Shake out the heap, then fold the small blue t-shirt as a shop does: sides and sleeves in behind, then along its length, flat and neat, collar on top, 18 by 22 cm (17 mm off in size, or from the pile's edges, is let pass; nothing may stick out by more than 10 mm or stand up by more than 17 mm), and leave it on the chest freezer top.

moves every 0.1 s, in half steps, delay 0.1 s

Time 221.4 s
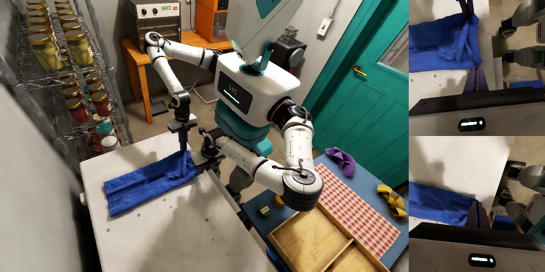C547 R490687397505598480584507554004e451592469 L511687365486599509584507554004e567600303

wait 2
L500500500501500502500
R503496503 L503496501
R508488506 L508488504502500499500
R513478508 L513478508
R516470512499500498500 L519470513502500499500
R519464515501500496500 L519464515502500499500
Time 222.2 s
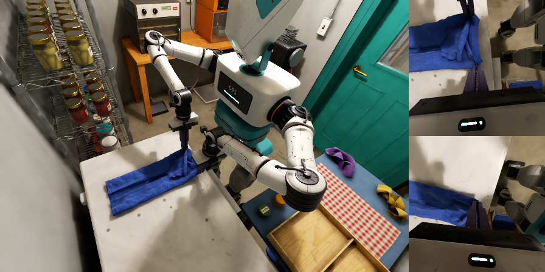C547 R492684398505598480584507554004e451591470 L513684366486598510584507554004e569599303

R519462515 L519462515503500497500
R516460512501500497500 L516460510
R513458508501500496500e509476514 L513458508503500497500
R510456505 L511456507
R506456505501500497500 L506456505503500497500
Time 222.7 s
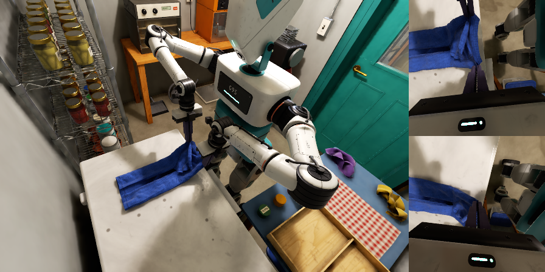C547 R497674401508598480584504554004e452585475 L517674369487598512584504554004e572594303

R503456503503500497500 L503456501
R503456501503500495500 L503456501501500497500e508474506
R503456501 L503456501503500495500
R503454501501500497500 L503456501
R502456499503500495500 L503454501503500497500
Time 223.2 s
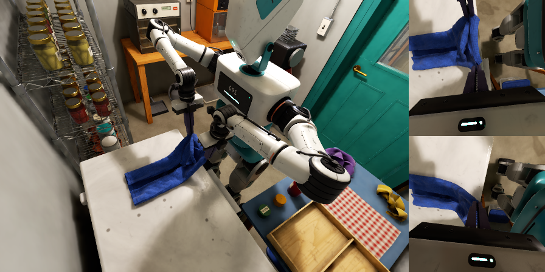C547 R498661402511598482584501554004e454581479 L518662370490598514584501554004e575589304

R502456499505500494500 L502454499503500495500
R500460500e508482504 L500462500
R501470502 L501470502501502497500
R501482502502500499500 L500482500
L500492500499500498500
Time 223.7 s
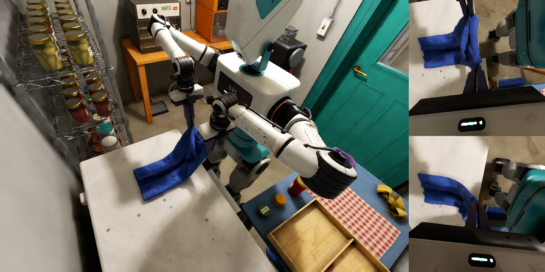C547 R498650402514598484584497554004e456577480 L519650370493598516584497554004e576585305

hold
R500500500
hold
hold
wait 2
R504488507 L504490505
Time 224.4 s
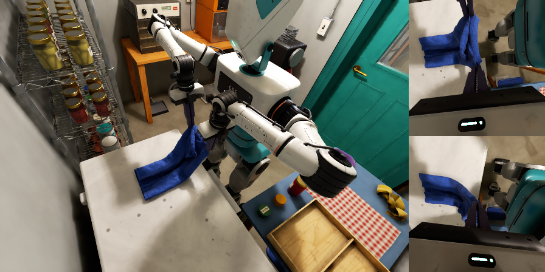C547 R498649402514598484584497554004e456577480 L519649370494598516584496554004e575584305

R508478512501500497500 L508478512502500499500
R511472515 L511472515501500497500
R509474514501500497500 L509474514501500497500
R497488505 L499486504
R487500493501500497500 L487500493501500497500
